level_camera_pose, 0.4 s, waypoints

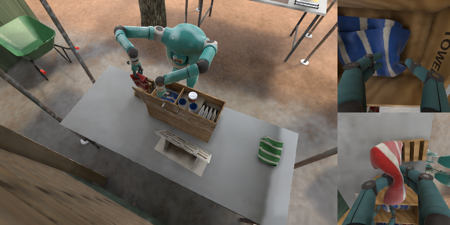R -289 1107 970, -3 100 -5, 46 6 89, 1, tips 0 -2 145, 12 15 147, -12 18 145. L -93 1191 791, -1 100 0, -48 0 -88, 50, tips 0 34 146, 12 -33 147, -12 -33 147. Base. Camera 1382, -3 87 49, 100 3 0
R428777492497600495546506589001t500500500i500500500m500500500 L477798448499600500452500412050t500500500i500500500m500500500 B500500500

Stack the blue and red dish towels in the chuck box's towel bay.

R428777492497600495546506589000t500514492i500487496m500492498 L480779448499600500452500412051t500501500
